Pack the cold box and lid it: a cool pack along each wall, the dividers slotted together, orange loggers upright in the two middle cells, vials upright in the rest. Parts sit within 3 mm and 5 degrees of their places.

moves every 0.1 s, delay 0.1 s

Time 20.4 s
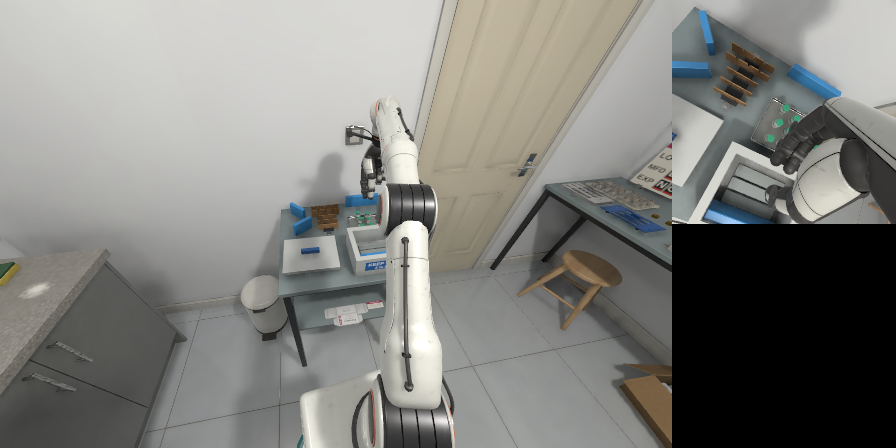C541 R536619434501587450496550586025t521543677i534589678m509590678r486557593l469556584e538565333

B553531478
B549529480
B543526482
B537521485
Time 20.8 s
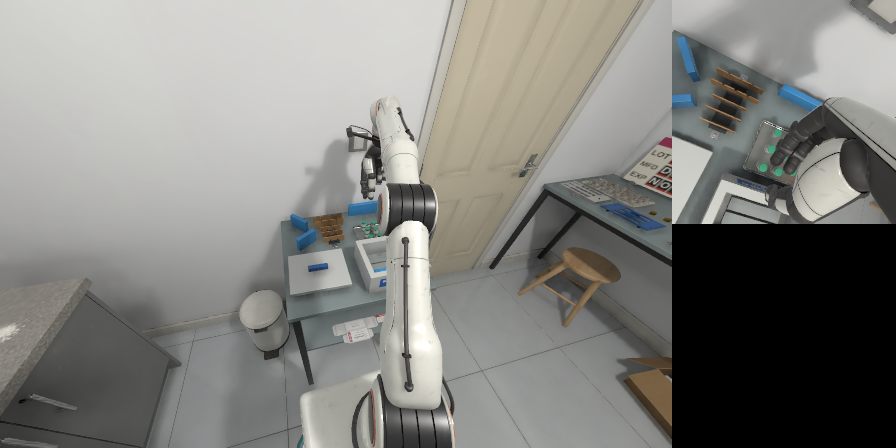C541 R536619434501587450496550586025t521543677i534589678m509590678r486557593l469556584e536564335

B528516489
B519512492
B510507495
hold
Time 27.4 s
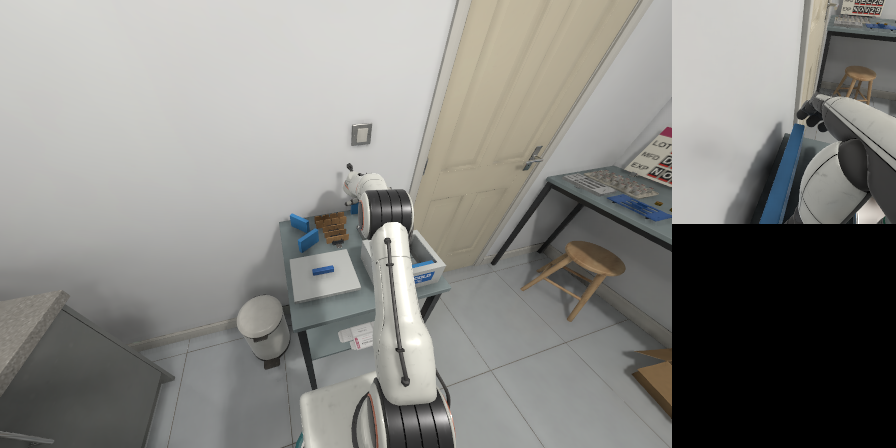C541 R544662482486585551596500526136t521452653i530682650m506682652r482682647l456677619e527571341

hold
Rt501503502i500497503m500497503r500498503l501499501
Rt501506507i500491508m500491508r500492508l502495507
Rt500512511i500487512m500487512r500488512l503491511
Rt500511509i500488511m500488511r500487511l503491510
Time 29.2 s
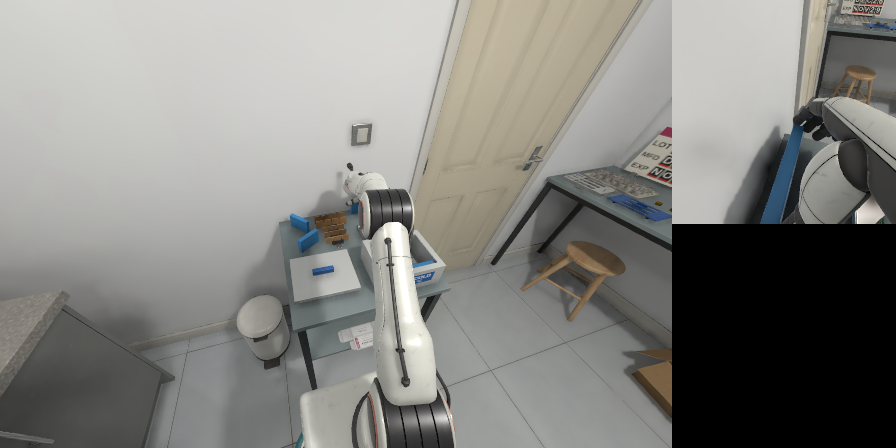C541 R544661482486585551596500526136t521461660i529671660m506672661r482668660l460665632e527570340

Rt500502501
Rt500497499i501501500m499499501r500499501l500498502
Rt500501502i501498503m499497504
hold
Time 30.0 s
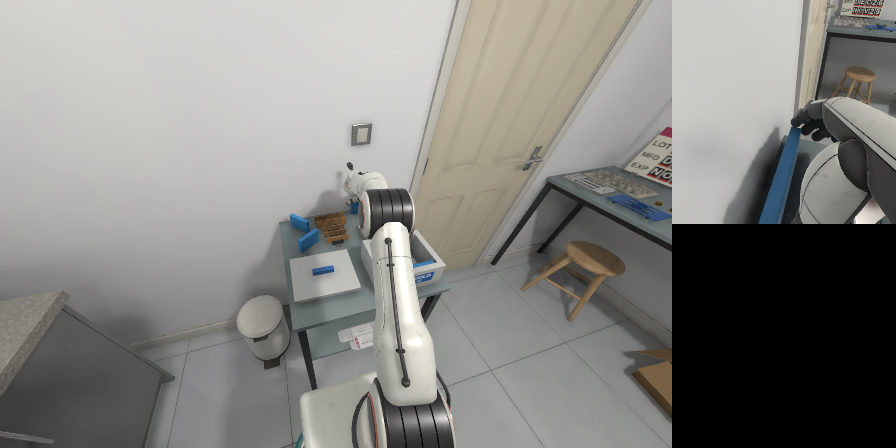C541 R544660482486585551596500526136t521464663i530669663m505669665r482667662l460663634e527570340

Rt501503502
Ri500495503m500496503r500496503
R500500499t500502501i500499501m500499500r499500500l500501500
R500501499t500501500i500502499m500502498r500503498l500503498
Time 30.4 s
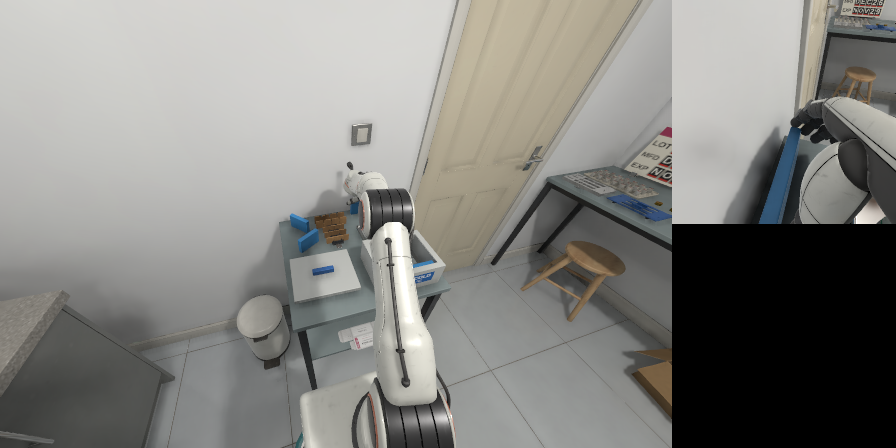C541 R544660482486585551596500526136t521465664i531667664m505667666r482663665l460659637e527570340

Rt500499499i500503497m500503497r500504497l500503497
Rt499497498i499503497m500504497r500504497l500503497
R500501499t499496498i499503497m500504497r500504497l500504497
R500502500500500501500t499496498i499503497m500504497r500504497l499506495
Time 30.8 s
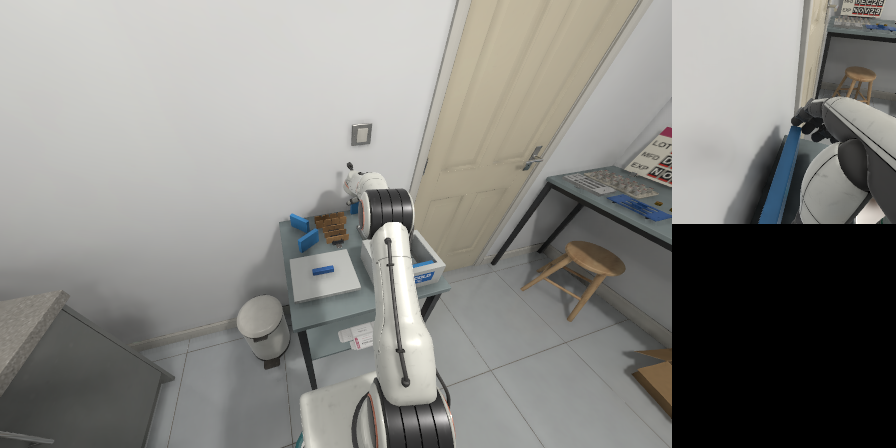C541 R544661482486585551596500526136t521463663i530671661m505671663r482667661l461660637e527570340

R500503500500500502500t501493493i500508492m500507492r500511490l498511489
R501504500500499502500t501493492i500506494m500506494r500510490l498508492
Rl498506493
R501501499499500501500t504492491m501501499l498505494
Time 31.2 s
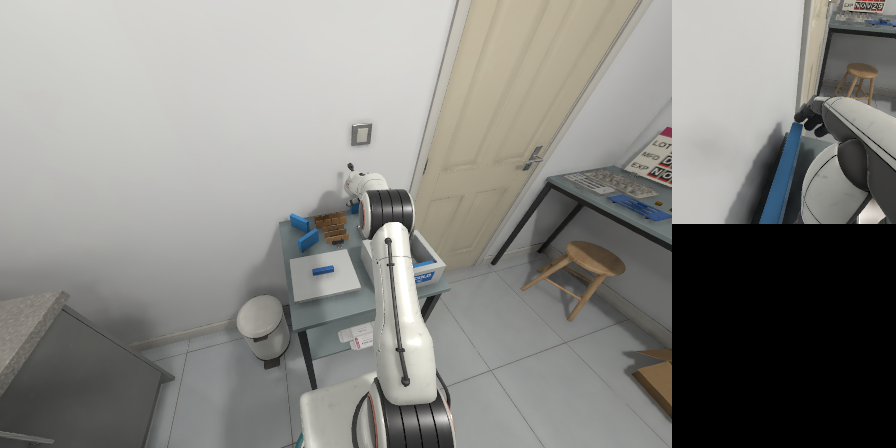C541 R544662482484585551596502527136t518462662i530677655m505677656r482677653l459669629e528571341

Rt501500497l499505495
R500499499500500500500
Rt500505507i500495505m500495506r500495505l502494506
Rt501512511i500490510m500489511r500489510l502490511
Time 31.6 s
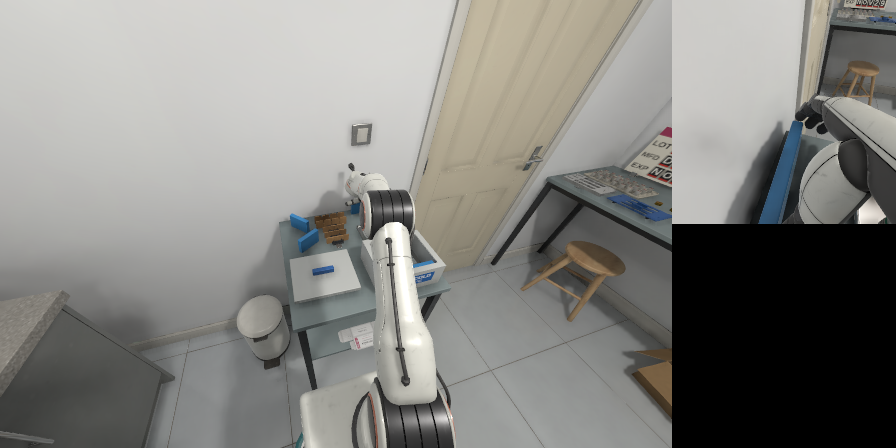C541 R544663482483585550596503527136t521455654i530678654m506678655r482679650l458674623e528571341

Ri500489511m500488511r500488511l502490510
Rt500503504i500493506m500492506r500492507l500498502
Rt499501499i499498499m500502497r500499501
hold
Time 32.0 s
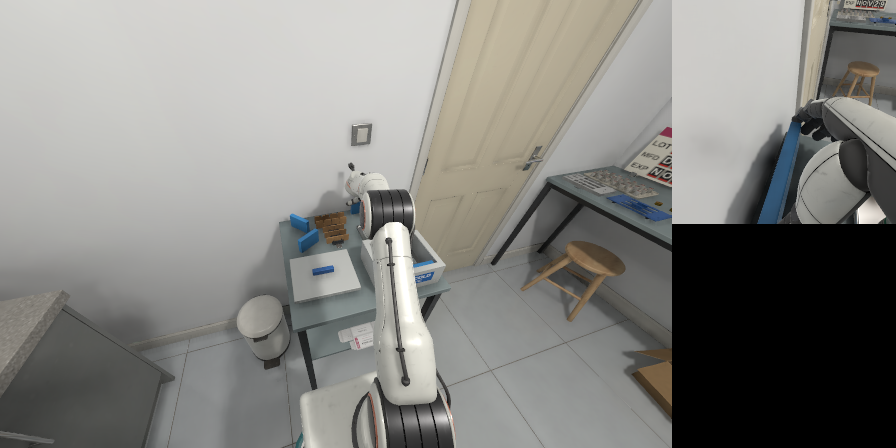C541 R544662482483585550596503527136t522461662i531672662m506668666r482667661l460662635e528571341

Rt498505503i498497501m500500499r500498502l500497502
Rt498506505
Rt498505503i500496503
R500498499i500495502
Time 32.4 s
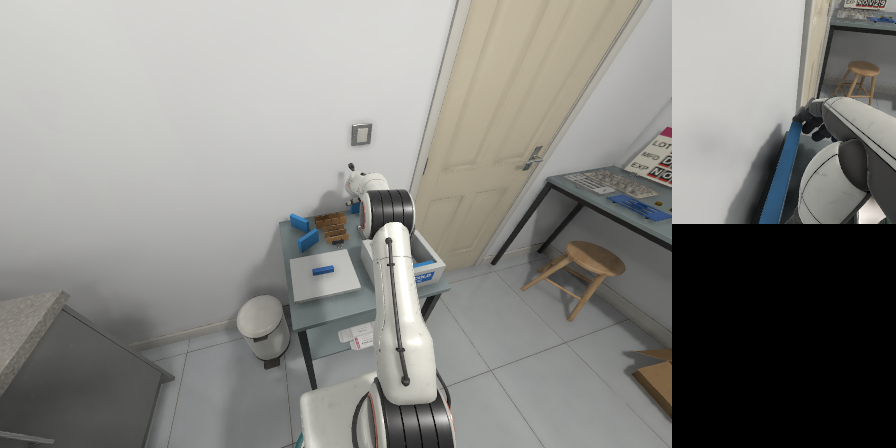C541 R544662482483585550596503527136t521462663i530672661m506669664r482666663l460661635e528571341

R500496499t499504502i500495503m500498501r500499501l500500501
R500494499t500505503i499494503m500498501
R501492499t501506503m500497502r500499501l500499501
R501492498t501507503i499494503r500499501
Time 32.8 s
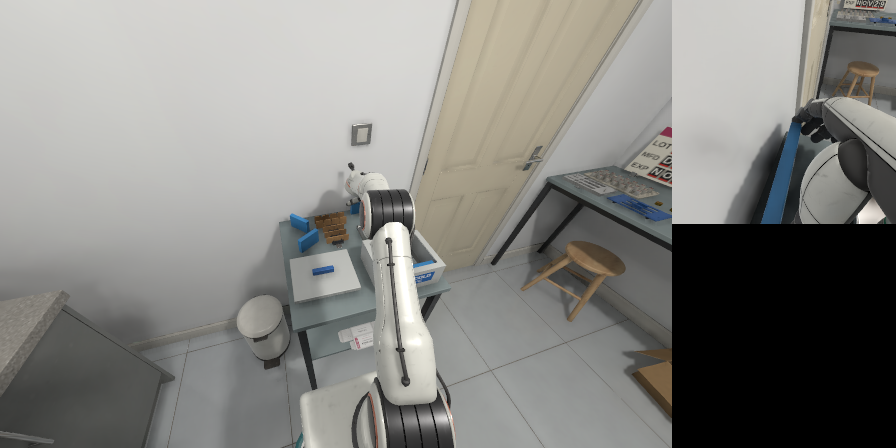C541 R544661482483585550596503527136t521464664i530670662m505667665r482665664l460661636e528570340

R501494497t501508503m500498501l500499501
Rt500508503i500494503m501497501r500499500
Rt499508503i500494503m501497501r500498501l500499501
Rt499509504i500493504m501495503r500498501l500498502
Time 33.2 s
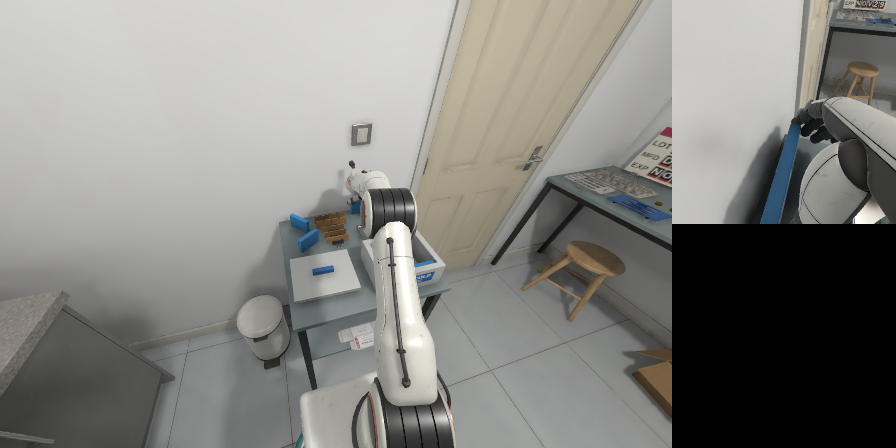C541 R545660482483585550596503527136t522467665i530668663m505665666r482663665l460660637e528569340

Rt498510504i500492505r500498501
R501499498t498511504i499490505m500495503r500498501l500498501
R502499496t498513504i499489505m501495502r500498501l500499501
R503500495t498513505i499488505r500498502
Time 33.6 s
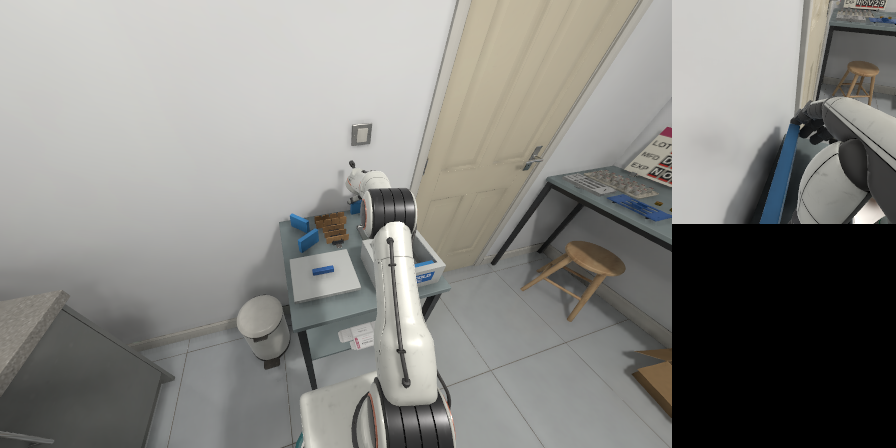C541 R545659481483585550596504527136t523469665i531668665m505662669r482661666l460655640e529569339

R504501493l500501499
R503502493t498515506i499489505m500498501r500499501
R502502494t497513504i499491504r500499500
R501503495t496510503m500500501r500498501l499501499
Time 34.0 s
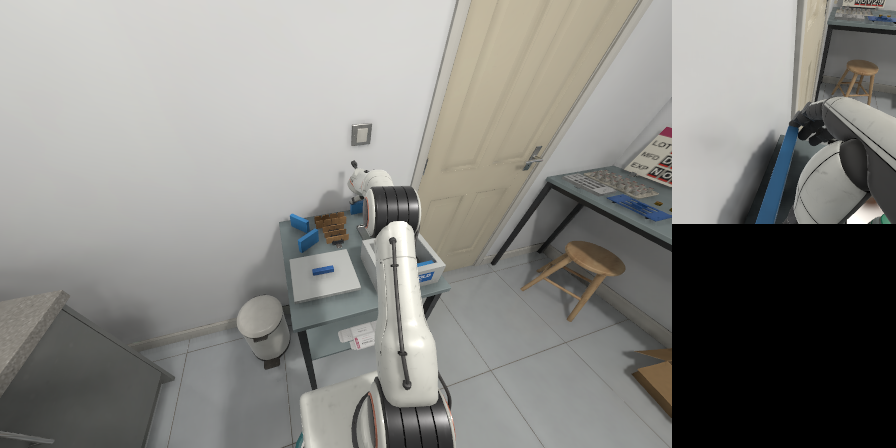C541 R546659479482585550596505527136t526475669i531663667m506658670r482659668l461653642e529567338

Rt495506502i499494503r500498501l499501499
Rt494502501i500495503m500501501
Rt494500500i500496502m500502500
Rt494498499
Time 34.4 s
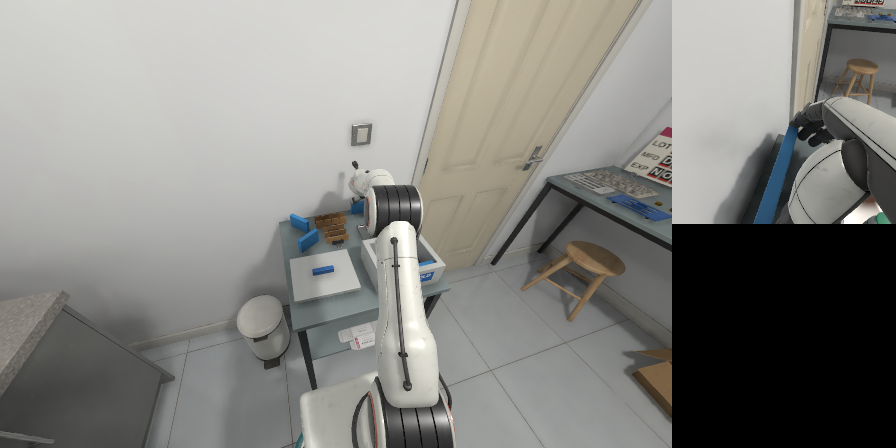C541 R547659479481584550596505527136t526475669i530664668m505658671r483657668l461649644e530566337

R499503499500501497500t495498498i500497501
R499503499500502497500t495498499m500501500
R498502498500503497500i500499500
R498502497499505498500i500499501r500499501
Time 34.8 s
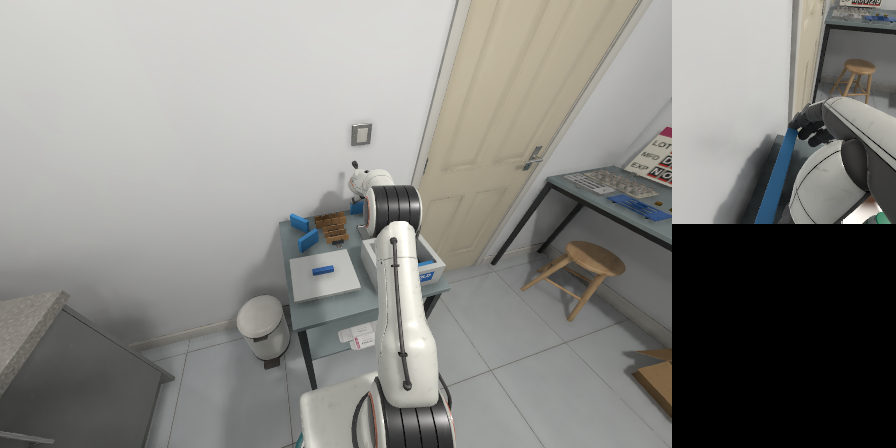C541 R547659479483585550597505525136t525472667i530662669m505660671r483657668l461649645e529567338

R498502497498507498500l499504498
R498502497498508497500i500501500m500502498r500507495l499512492
R498502496498508497500
R498503494498508498500t495499499m500503498
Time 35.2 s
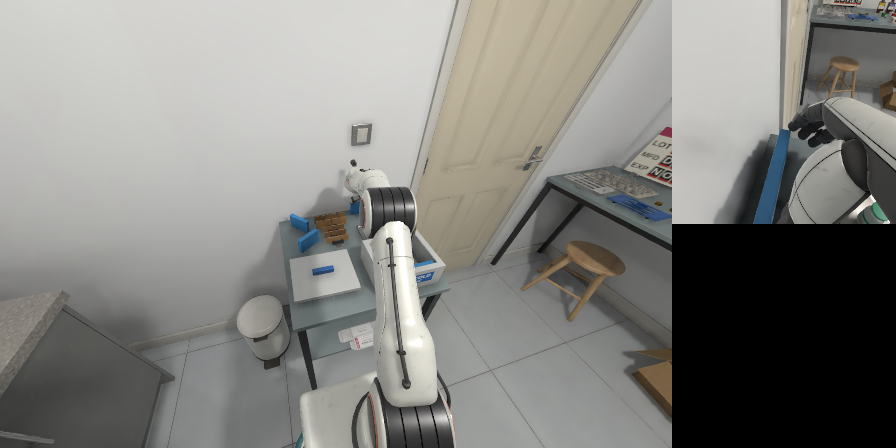C541 R547659477489586550599504514136t525472668i530662669m505661670r482660667l461656640e527569340

R498503493498508498500t496498499
R498502492498508498500t495498499m500501500
R498502493499507498500t494498499
R498502494499506498500t494499499
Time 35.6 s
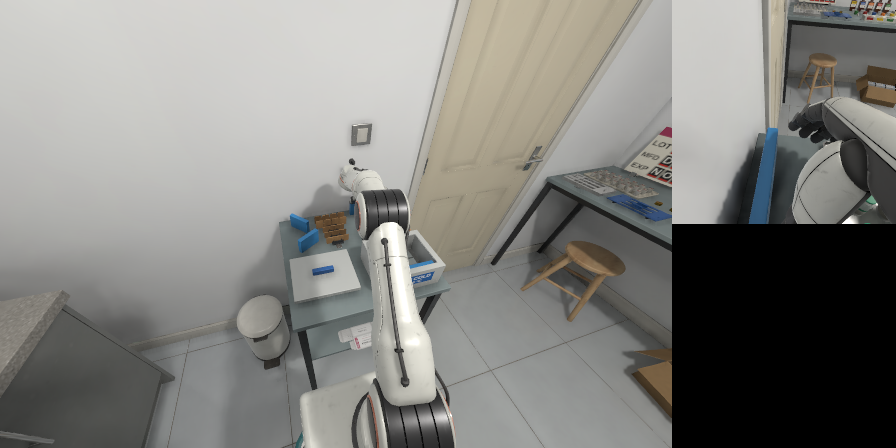C541 R547659475495587548600505501136t524470667i530662669m505664669r482664664l460660636e525571341

R497502495498505498500t494500499
R498502496498504498500t494500500
R499502497
R499502498
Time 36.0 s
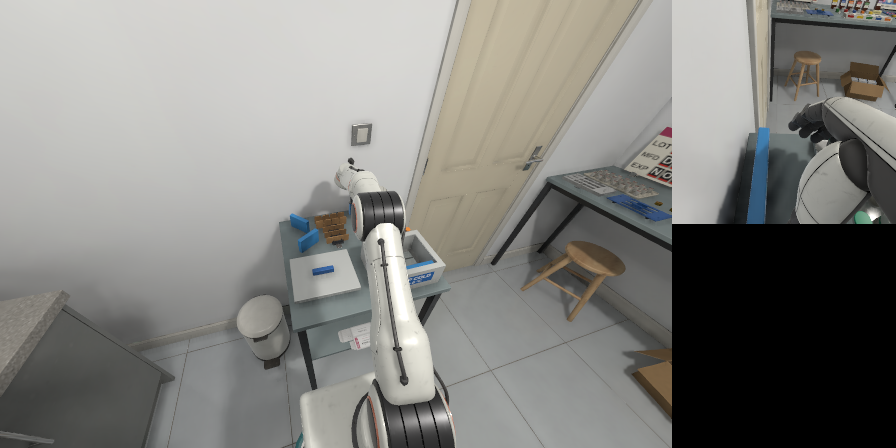C541 R547659473499588547600504494136t523469666i530662669m505663669r482664664l460660636e524573342

Rt496501500
Rt495501500
hold
R500502500500499498500t496501500
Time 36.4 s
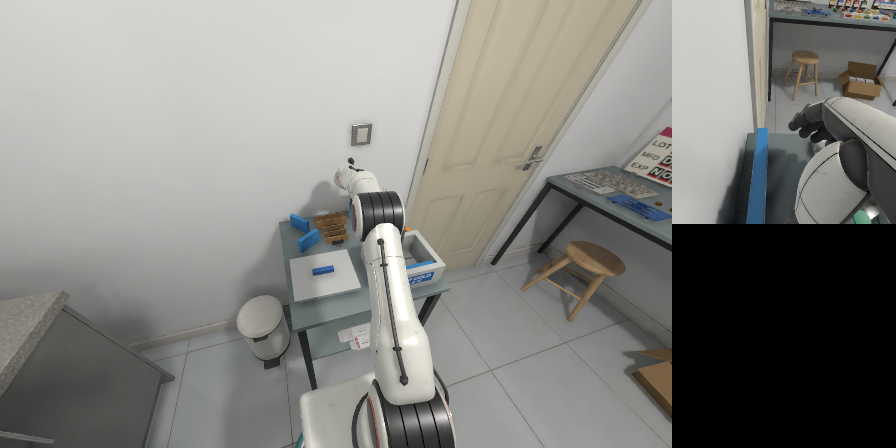C541 R547659473499588547600504494136t523469666i530662669m505663669r482664664l460660636e524573342

R500502501500497498500
R500502503499494498500t496501501
R500502506498491498500t497501501
R500502509498489498500
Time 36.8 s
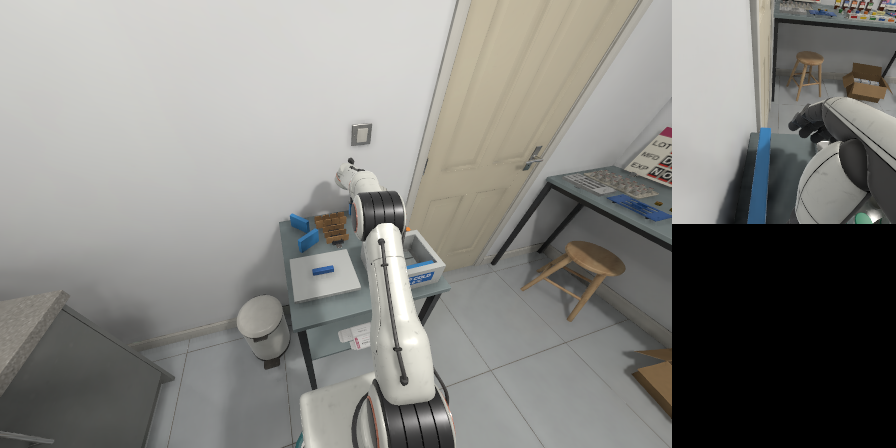C541 R547659474496589546600504500136t523469666i530662669m505663669r482664664l460660636e525573342

R500502509498488498500t495502500
R499502509499488498500t494502500
R499502509499488498500
R499502507499490497500t496502501
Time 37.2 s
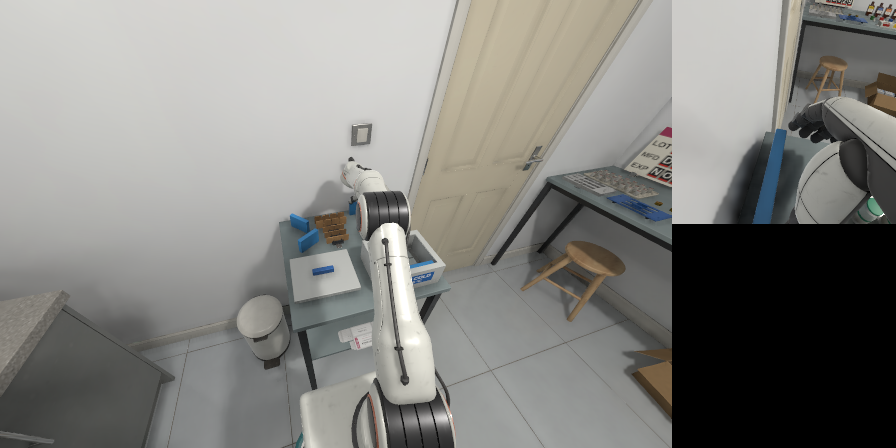C541 R546659479489590543598504517136t522470666i530662669m505663669r482664664l460660636e527573342

R499502506499492497500t497502501
R499502504500494498500
R499503502500496498500
R499502500500498498500
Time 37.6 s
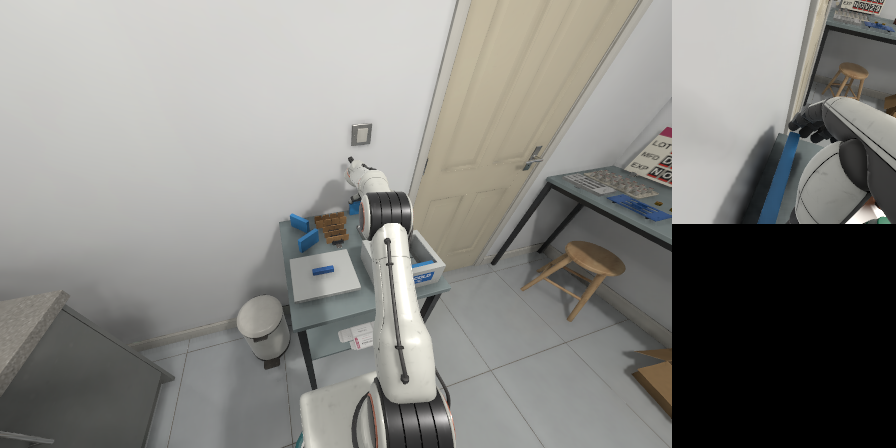C541 R546659481485590540596504527136t522469666i530662669m505663669r482664664l460660636e528573342

hold
Rt498506503i500494504m500494504r500495504l500495504
R499503498t499511507i500488507m500489507r500489507l500490508
R498503498t499512507i500487507m500488507r500488508l500489508
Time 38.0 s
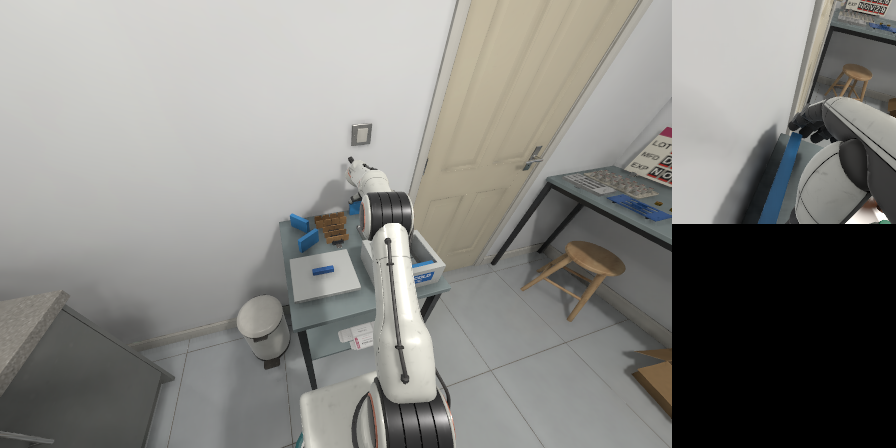C541 R545659481485591540596504528136t523470667i530660670m505661671r483662666l460658638e528573342

Ri499500499m500501499r500488505l500490507
Rt497511505r500495503
Rt497508503i499495502m500496501r500497501
Rt496510503i500490505m500491504
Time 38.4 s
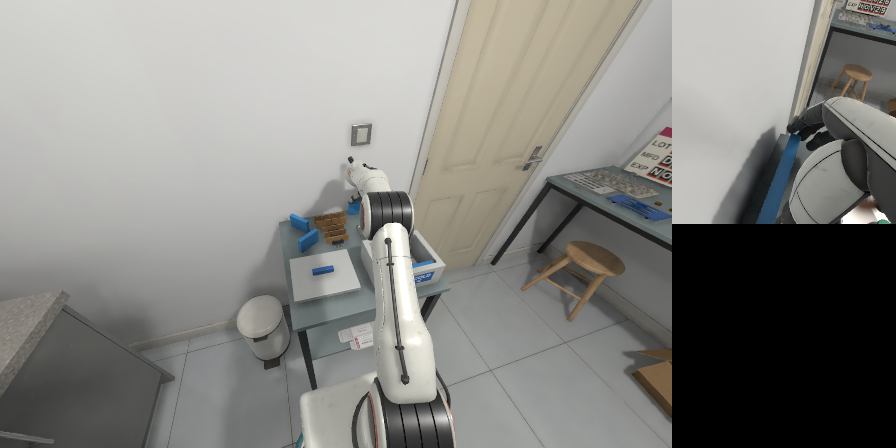C541 R545658481484590540596504528136t525473671i530659671m505660672r483649672l460647646e528573342

Rt497511503m500492504
Rt497513503i500492503
Rm500496501
R499505498500501498500i499494502
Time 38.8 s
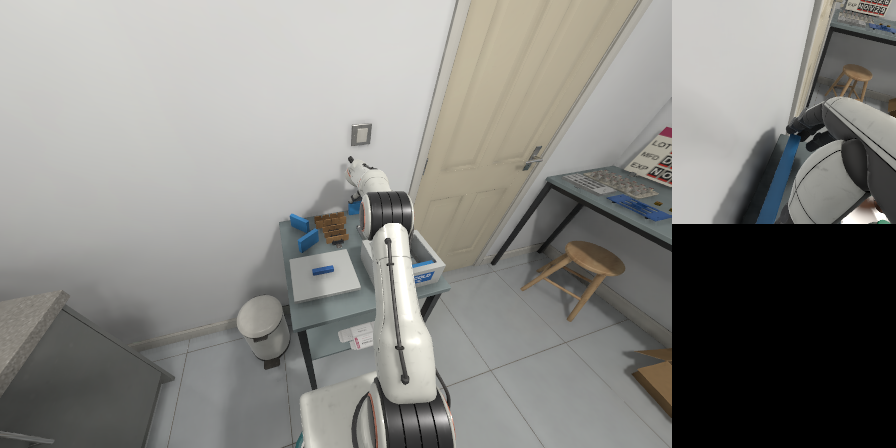C541 R545658481484590540596504528136t525472670i531657673m505658675r483649673l460646646e528573342

R500505497500503498500
R500505496500504498500t496510503i499491503m500493501
R500505495501506497500
R501505493501508497500
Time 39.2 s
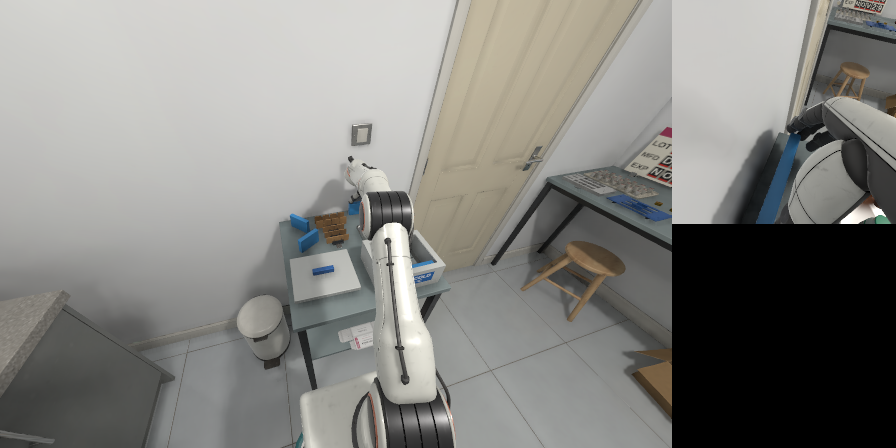C541 R545658480485590540597505525136t525473671i531658672m506659674r483649673l460646646e528573342

R500504492500509497500
R500504491500510496500
R499504491500511496500
R499504491499511497500
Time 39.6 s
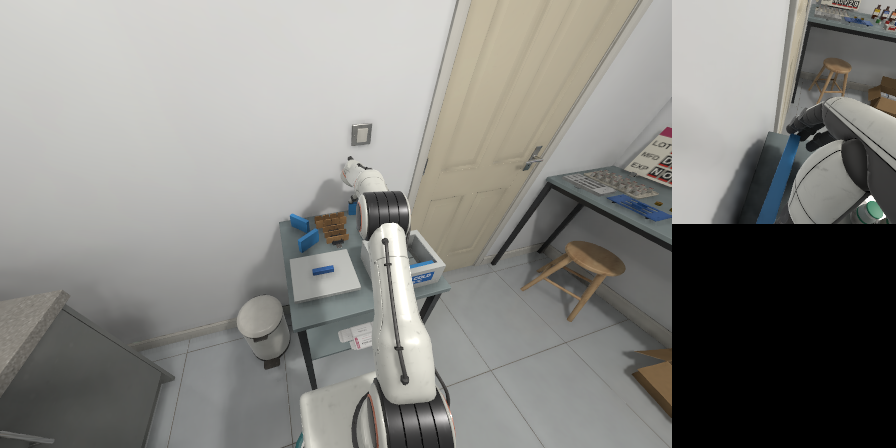C541 R546658477491590542599504512136t525472670i530657673m505658674r483649673l460646646e525573342

R499504492499510497500
R499504492500508497500
R499504493500507497500
R500504495499506496500
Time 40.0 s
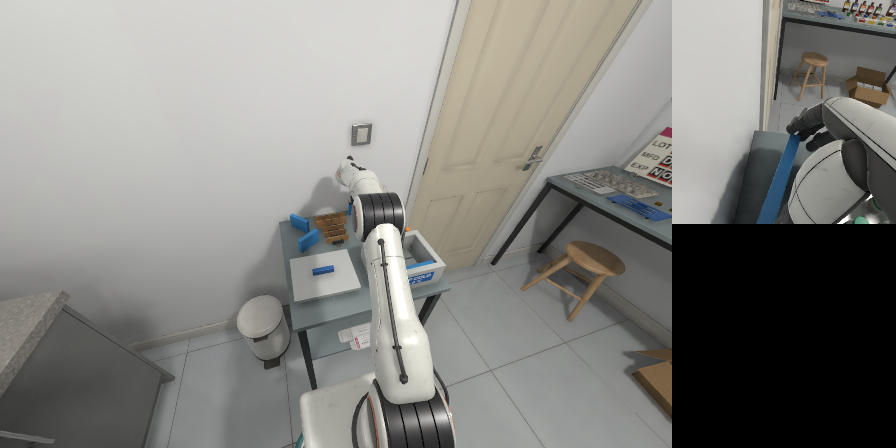C541 R546658474497590543600504499136t524472670i530657673m505658674r483648673l460646646e524574343

R500504496499505497500
hold
hold
hold
